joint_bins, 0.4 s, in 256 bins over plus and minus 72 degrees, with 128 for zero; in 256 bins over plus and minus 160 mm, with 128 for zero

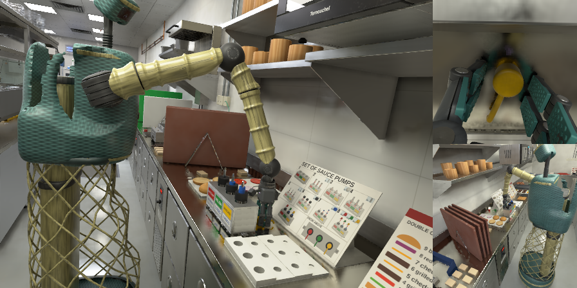R joints 114 2 -13 94 29 -23 154, 748 -359 23, 0 0 -100, 14 99 0, 56. Torso joints 833. Base. Camera 241 -1396 544, 24 95 -19, 97 -23 11

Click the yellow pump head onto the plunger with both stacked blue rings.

128 128 128 128 128 128 129 51 128 128 128 128
